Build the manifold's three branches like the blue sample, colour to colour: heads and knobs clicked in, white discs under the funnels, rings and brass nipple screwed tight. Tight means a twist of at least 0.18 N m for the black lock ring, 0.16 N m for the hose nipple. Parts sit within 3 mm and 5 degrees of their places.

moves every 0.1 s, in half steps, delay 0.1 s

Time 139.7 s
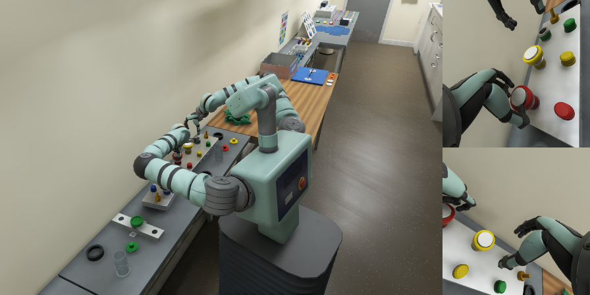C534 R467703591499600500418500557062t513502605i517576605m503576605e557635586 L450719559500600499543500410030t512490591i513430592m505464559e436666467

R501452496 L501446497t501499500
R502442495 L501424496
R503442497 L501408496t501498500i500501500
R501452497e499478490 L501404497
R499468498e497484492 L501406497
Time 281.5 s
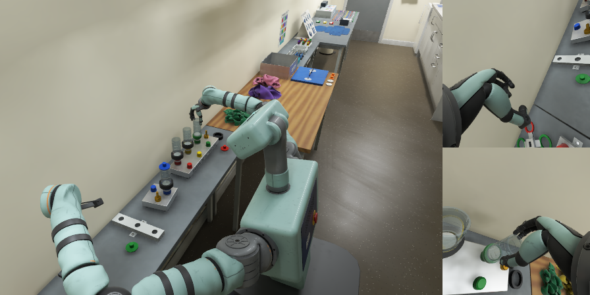C534 R472696606500600501435499576053t513506605i518572605m503572606e551655550 L393673406500600500563500422029t513489591i513432592m505464562e448646328

R536478532497518516500
R546494541495524521500
R547506545493526522500
R547514543495526521500t500499500
R541522539496526520500
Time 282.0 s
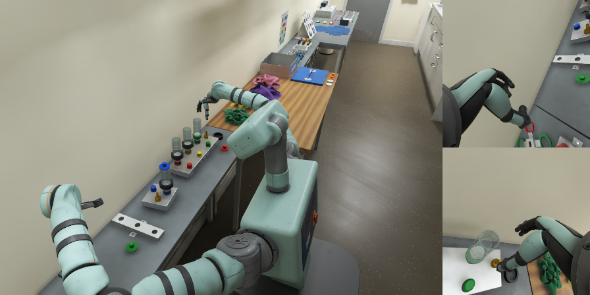C534 R481692616484599497451495587073t513496605i518583605m503583606e557654550 L393673406500600500563500422029t513489591i513432592m505464562e448646328

R533526529495524521500
R530532526495524521500
R529536524495524521500
R529542522495526521500
R528546520495526521500
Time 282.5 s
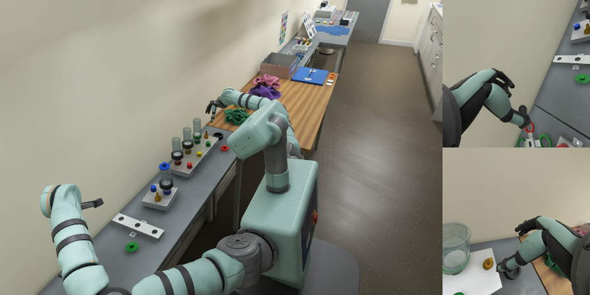C534 R489701625465594498474492596074t513496605i518583605m503583606e563657550 L393673406500600500563500422029t513489591i513432592m505464562e448646328

R526550521495526521500e502514499
R526552521495526521500e496518501
R526552521495526521500
R526552521495526521500
R523548517495526523500
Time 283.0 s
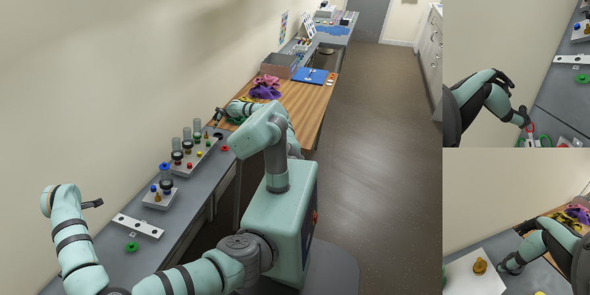C534 R496716632447584504500496600074t513496605i518583605m503583606e565662550 L393673406500600500563500422029t513489591i513432592m505464562e447646328

R520544514495524521500
R514536510498514511500
R510526505
R505512502500502500500
hold
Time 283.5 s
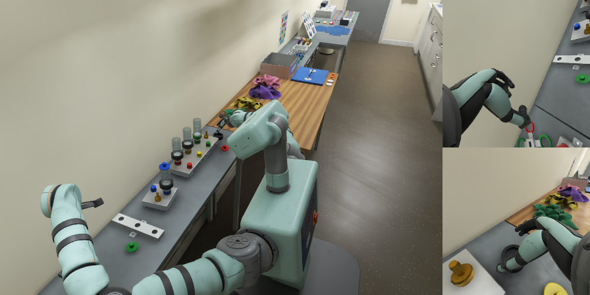C534 R500727636437577510516500599074t513496605i518583605m503583606e564669550 L393673406500600500563500422029t513489591i513432592m505464562e447646328

hold
hold
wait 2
R501494496
hold
hold
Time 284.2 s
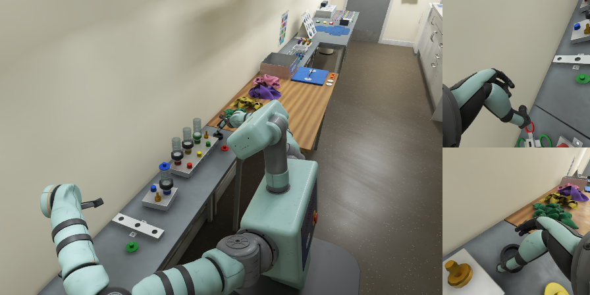C534 R500728636437577510517501599074t513496605i518583605m503583606e563670550 L393673406500600500563500422029t513489591i513432592m505464562e447646328

hold
R501516496502500499500
R501534496
R503538497
R503534497t500502500i500498500m500498500
R501520497t500505500i500495500m500496500
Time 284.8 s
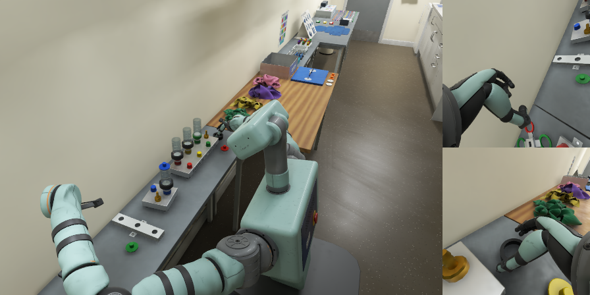C534 R500734636437577511517500599074t513496605i518583605m503583606e561674550 L393673406500600500563500422029t513489591i513432592m505464562e447646328

R501508496m500496500
R501500496t500504500i500496500m500496500
Rt500504500i500496500m500496500
Rt500504500i500496500m500495500
Rt500504500i500496500m500495500
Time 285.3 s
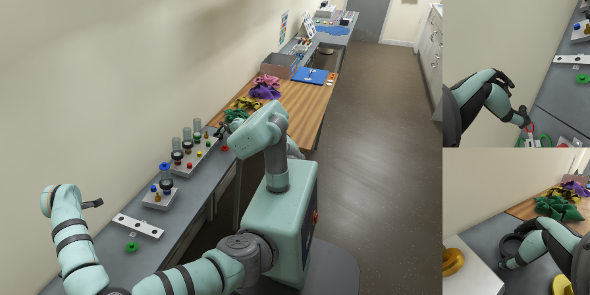C534 R500738636437577511517500599063t513502605i518577606m503577606e560676550 L393673406500600500563500422029t513489591i513432592m505464562e447646328

Rt500504500i500496500m500495500
Rt500504500i500496500m500495500
Rt500499500i500496500m500500499
Rt500502500i500499500m500499500
Rt500509500i500497500m500498500
Rt500515500i499494500m500495500
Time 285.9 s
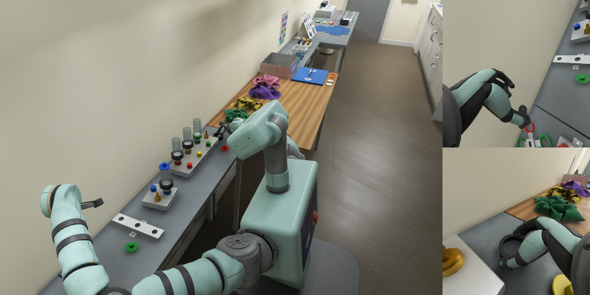C534 R500738636437577511517500599056t513504605i518571605m503573605e560676550 L393673406500600500563500422029t513489591i513432592m505464562e447646328

R501492496t500515499i499492499m500495499
R500468494501498502500i499491499m500493499
R497438491501494502500t501513499
R487414481500484500500
R478402472500474500500i500492500
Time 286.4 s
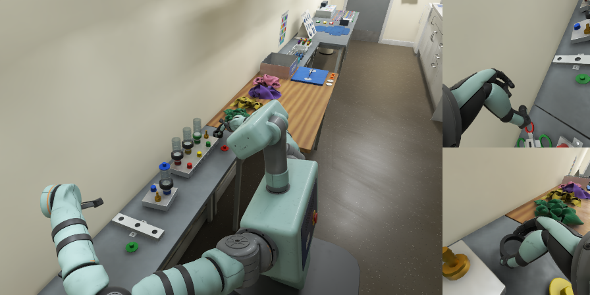C534 R499731635436576510515500599052t513506605i517570605m503573605e563672550 L393673406500600500563500422029t513489591i513432592m505464562e447646328

R472396469500468500500
R472396467500466500500
R472396467500466500500
R470396468501468502500
R467402465499466503500
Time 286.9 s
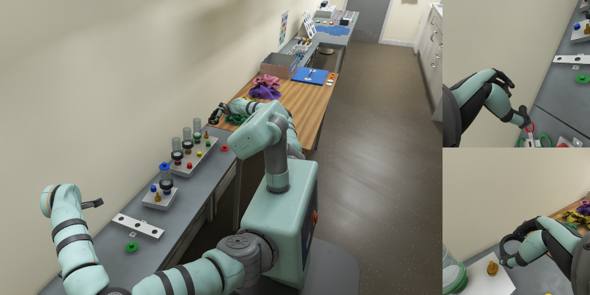C534 R492705628437577492487500599052t513506605i518570605m503572605e569662550 L393673406500600500563500422029t513489591i513432592m505464562e447646328

R463412460498464501500
R453432451500466500500
R444454441501468502500e473490501
R442480437501470502500e473502503
R449500444500474500500e475512500
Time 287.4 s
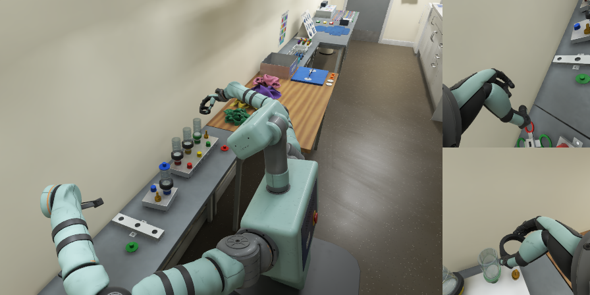C534 R480685615442576472457500590052t513506605i518570605m503572605e564658550 L393673406500600500563500422029t513489591i513432592m505464562e447646328

R465514461500484500500
R484518478
R496514489
Rt499514499
R502496499498500501500
